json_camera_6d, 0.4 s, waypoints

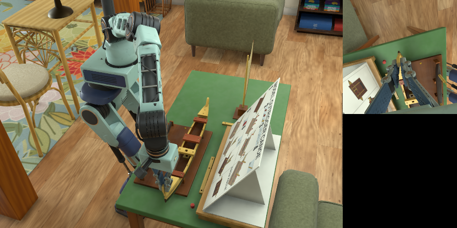R -21 219 1083, 9 69 72, -94 -19 30, 7. Base. Camera 1001, -6 -77 -64
{"arm": {"position": [-0.021, 0.219, 1.083], "rotation": [-0.338, 0.700, -0.630, -0.937, -0.185, 0.297], "gripper": 0.007}, "base": [0.000, 0.000, 0.000]}

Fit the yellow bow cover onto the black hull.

{"arm": {"position": [-0.020, 0.226, 1.088], "rotation": [-0.337, 0.706, -0.623, -0.937, -0.186, 0.296], "gripper": 0.000}, "base": [0.000, 0.000, 0.000]}
